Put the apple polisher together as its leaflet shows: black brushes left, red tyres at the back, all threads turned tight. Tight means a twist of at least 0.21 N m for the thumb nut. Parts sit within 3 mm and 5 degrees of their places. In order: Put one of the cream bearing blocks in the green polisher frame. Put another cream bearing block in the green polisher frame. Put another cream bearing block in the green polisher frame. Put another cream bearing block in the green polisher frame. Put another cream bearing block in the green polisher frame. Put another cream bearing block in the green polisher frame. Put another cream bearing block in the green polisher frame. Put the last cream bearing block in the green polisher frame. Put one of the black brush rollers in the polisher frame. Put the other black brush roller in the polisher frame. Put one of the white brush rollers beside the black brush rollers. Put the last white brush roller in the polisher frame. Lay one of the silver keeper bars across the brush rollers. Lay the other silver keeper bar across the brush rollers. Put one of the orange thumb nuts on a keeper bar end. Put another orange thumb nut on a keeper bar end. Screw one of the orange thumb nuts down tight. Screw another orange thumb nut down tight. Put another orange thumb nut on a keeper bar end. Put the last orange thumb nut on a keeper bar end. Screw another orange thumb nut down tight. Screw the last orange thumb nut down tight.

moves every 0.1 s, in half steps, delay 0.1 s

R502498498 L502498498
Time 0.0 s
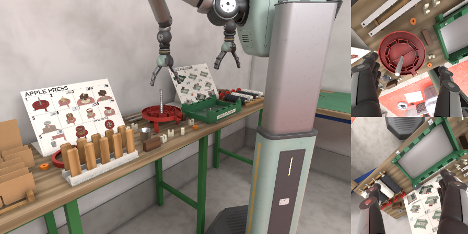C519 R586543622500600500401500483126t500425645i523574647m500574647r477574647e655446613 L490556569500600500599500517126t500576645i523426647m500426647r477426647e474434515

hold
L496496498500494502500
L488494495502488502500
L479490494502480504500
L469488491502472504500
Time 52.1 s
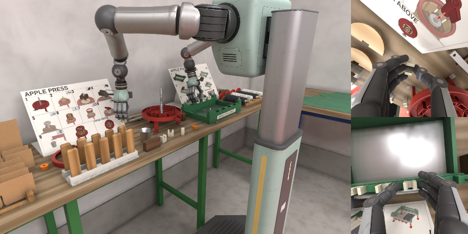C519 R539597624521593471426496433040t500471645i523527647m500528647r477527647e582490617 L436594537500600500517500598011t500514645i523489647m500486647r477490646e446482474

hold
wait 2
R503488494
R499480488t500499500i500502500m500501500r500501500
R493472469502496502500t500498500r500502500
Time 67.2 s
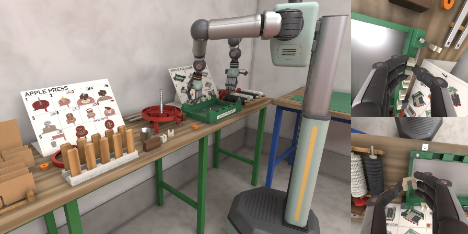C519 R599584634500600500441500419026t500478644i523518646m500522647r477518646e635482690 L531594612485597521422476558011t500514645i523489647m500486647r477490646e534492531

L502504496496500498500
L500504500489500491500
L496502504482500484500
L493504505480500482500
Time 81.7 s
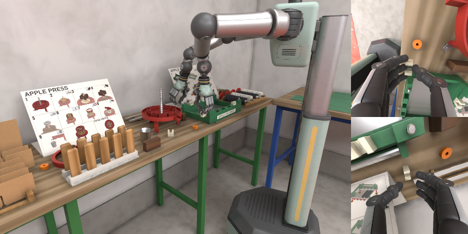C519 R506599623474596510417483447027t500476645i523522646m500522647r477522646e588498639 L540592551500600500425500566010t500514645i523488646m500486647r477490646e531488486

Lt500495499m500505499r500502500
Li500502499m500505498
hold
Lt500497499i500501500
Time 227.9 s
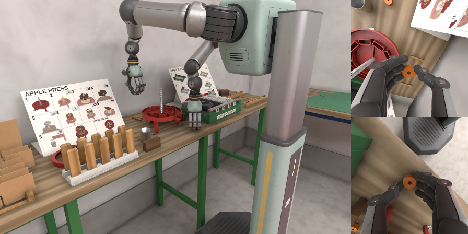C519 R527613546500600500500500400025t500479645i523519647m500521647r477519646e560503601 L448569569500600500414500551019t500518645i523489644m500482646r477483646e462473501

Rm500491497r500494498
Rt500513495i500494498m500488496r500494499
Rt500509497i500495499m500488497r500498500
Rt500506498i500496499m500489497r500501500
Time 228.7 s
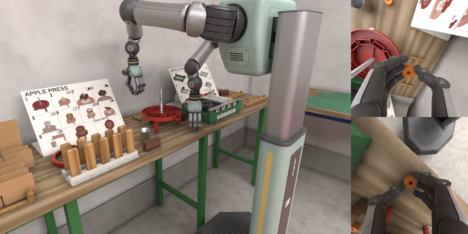C519 R528612546500600500500500400022t500482644i523516646m500522647r477514645e560503601 L448569569500600500414500551019t500518645i523489644m500482646r477483646e462473501

R514460524500488500500e515462526
R522446539500478500500e526446537 L506498501500498500500
R530434556500470500500e543438549 L513498505500492500500
R537430568500464500500e556430554 L525502511500480500500
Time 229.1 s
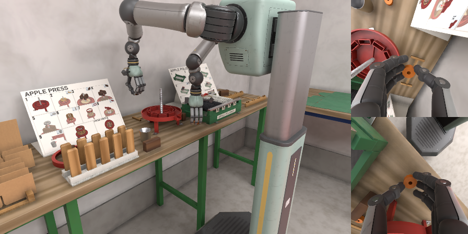C519 R531603553500600500512500401022t500481644i523516645m500521647r477514645e565493608 L448569570501600500413501550019t500518645i523489644m500482646r477483646e463474501

R542434577500462500500t500509497m500489497r500499499 L546506523500462502500e513508526
R544440579500458500500t500508498m500490497r500499500 L565510533500444502500e520508536
R547450586500454500500t500510497i500496499m500489497 L582514543500428500500e525516545
R549462590500452498500t500511496i500495498m500488496r500498499 L589514548502418500500e531514550
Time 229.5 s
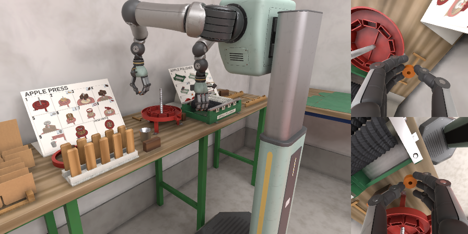C519 R538591567499600500537500407022t500482644i523516645m500521647r477514645e577482617 L456571574500600500403500526019t500518645i523489644m500482646r477483646e465475505

R550474594500452498500t500513495i500494498m500487496 L593516552502414500500e538516556
R548482594500450500500r500498499 L591516550502416500500e544516559
R550486594500448500500m500486496 L591516550502414500500e548522559
R550490594500448500500e596496520 L589516548502414500500e552518560
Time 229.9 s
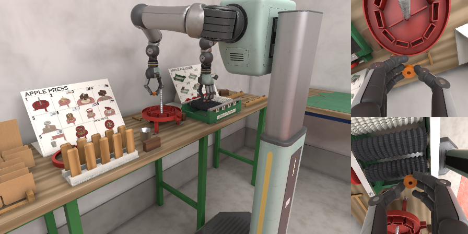C519 R549584590499600500571500429021t500482644i523516645m500521647r477512644e603472627 L478575587500600500409500458019t500518645i523489644m500482646r477483646e474478519

R548492594500448500500e597514518 L591516548502414500500e560522559
R550492596500448500500e595526512 L589514548502414500500e562520557
R550492596502448500500e584516505 L582514543502424500500e563522551
R550492594502448500500 L569512536502434500500e558518542
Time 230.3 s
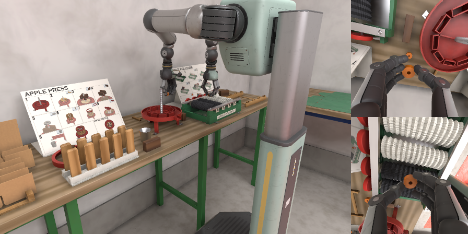C519 R558583609499600499590500457021t500482644i523516645m500521647r477511644e619475630 L495578597500600500446500416019t500518645i523489644m500482646r477483646e483481528

R548490596502448500500 L548508523502452500500e545508531
R546492593502448500500e553516496 L529504511502470500500e530504517
R543492583500452498500
R539492571500460498500 L502498498500496498500t500487495m500510497r500510496
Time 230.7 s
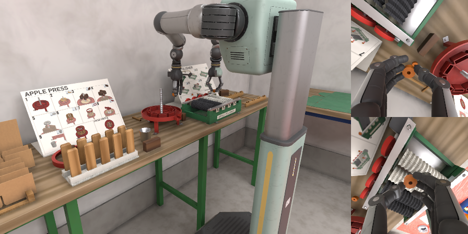C519 R568582630499600499600501494021t500482644i523516645m500521647r477511644e634475629 L506581603500600500480500402019t500518645i523489644m500482646r477483646e492483535

R525492551502470500500
R515496528502482500500 L500498496500500500500
R507496511502492500500t500510497i500495499r500501500 Lt500489496i500499500m500508497r500508497
Rt500507498i500497500m500488496r500502501 Lt500491497i500498501m500507498r500507498
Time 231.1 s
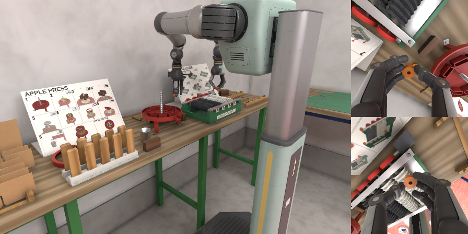C519 R574581642500600499599500516021t500482644i523516645m500521647r477511644e639476629 L507581604500600500482500402019t500518645i523489644m500482646r477484645e492483535

hold
hold
hold
hold
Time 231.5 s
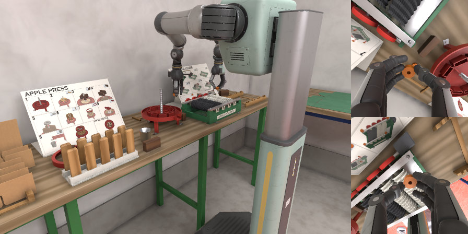C519 R575581643500600500599500517022t500481645i523516646m500521647r477513645e640476628 L507581604500600500482500402019t500518645i523487645m500481646r477483646e492483535

hold
R499498494
hold
hold
hold
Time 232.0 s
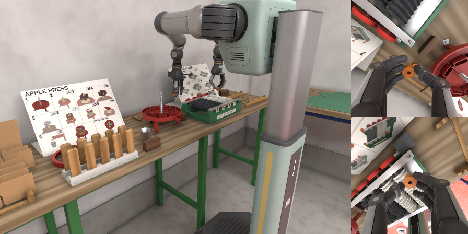C519 R575581643500600500599500517022t500481645i523516646m500521647r477513645e640476629 L507581604500600500482500402019t500518645i523487645m500481646r477483646e492483535

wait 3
R498500504 L507500495
R497504512 L517504494
R495510526 L533510491
R494516538 L545514491
R492518541 L551518489
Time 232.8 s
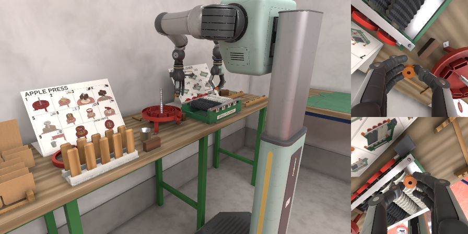C519 R574582646500600500599500517022t500481645i523516646m500521647r477513645e638477629 L510582603500600500482500402019t500518645i523487645m500481646r477483646e493484535

R494518536e473524505 L547518489
R496518522e483524504 L535518490
R497518510e488518503 L521516494
R498512502 L509514495
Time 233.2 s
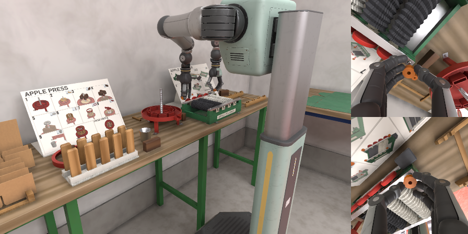C519 R572587654500600499599500517022t500481645i523516646m500521647r477513645e634480630 L520586602500600500482500402018t500518645i523487645m500482646r477483646e496487537

R500510498 L500512496
R500506498 L498508496
hold
Rt500510497i500496499m500487496r500499500
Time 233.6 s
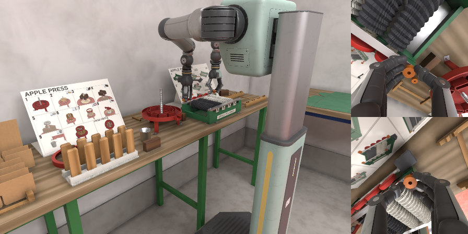C519 R572589655500600500599500517022t500481645i523516646m500521646r477513645e633482630 L521589602500600500482500402018t500518645i523487645m500482646r477483646e496490537

Rt500511496i500495498
Rt500513495i500494498m500486495r500498499
Lt500489496i500501500m500507498r500508497
Lt500488496m500508498r500509497
Lt500486494i500502499m500509497r500510496
R498502498500502500500 L498500498500504500500
R498500500500518500500 L498500498500518500500
R496500500500538500500 L496500498500540500500t500487495e510484505
